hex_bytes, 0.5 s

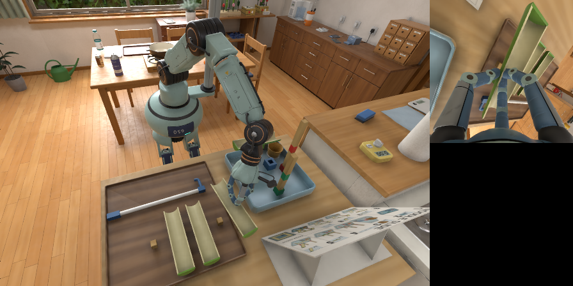R 106 635 378, -18 90 -39, -89 -32 -33, 0, tips 0 -11 146, 6 3 146, -4 5 146. Base. Camera 773, 3 70 72, 100 -5 0

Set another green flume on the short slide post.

6F75BF303785836870EF0800800800800800800800800800800800800
